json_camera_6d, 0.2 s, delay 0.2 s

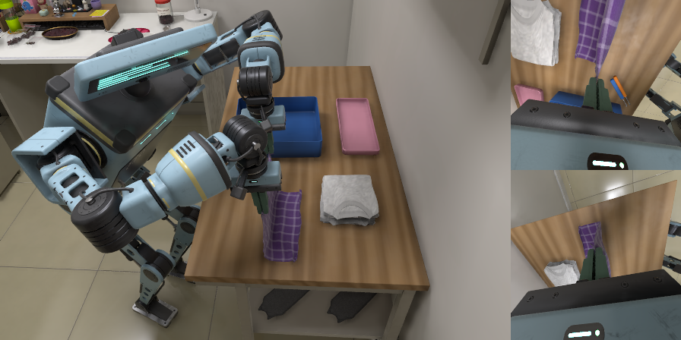R 17 88 943, 18 74 64, -98 7 19, 2. L 37 -59 1105, 17 74 65, -98 6 18, 2. Base. Camera 874, -5 -74 -67
{"right": {"position": [0.017, 0.088, 0.943], "rotation": [-0.095, 0.666, -0.740, -0.978, 0.074, 0.193], "gripper": 0.002}, "left": {"position": [0.037, -0.059, 1.105], "rotation": [-0.095, 0.671, -0.736, -0.981, 0.062, 0.184], "gripper": 0.002}, "base": [0.000, 0.000, 0.000]}

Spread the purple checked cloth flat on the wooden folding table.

{"right": {"position": [-0.036, 0.129, 0.987], "rotation": [-0.095, 0.668, -0.738, -0.989, 0.021, 0.147], "gripper": 0.002}, "left": {"position": [-0.017, -0.018, 1.149], "rotation": [-0.095, 0.668, -0.738, -0.990, 0.013, 0.139], "gripper": 0.002}, "base": [0.000, 0.000, 0.000]}
